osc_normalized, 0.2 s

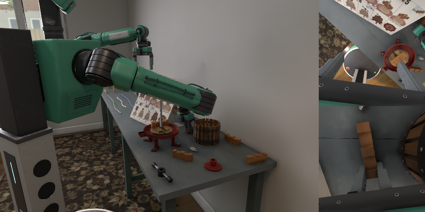R 655 -317 26, 24 -11 -97, -42 -91 -1, 21. L 577 -42 410, 0 0 -100, 0 -100 0, 110. Base. Camera -437 -819 512, 81 53 -27, 54 -84 -3

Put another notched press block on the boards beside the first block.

[0.003, -0.001, 0.154, 0.000, 0.000, 0.000, 1.00, 0.000, 0.000, 0.000, 0.000, 0.000, 0.000, -1.00, 0.000, 0.000, 0.000]
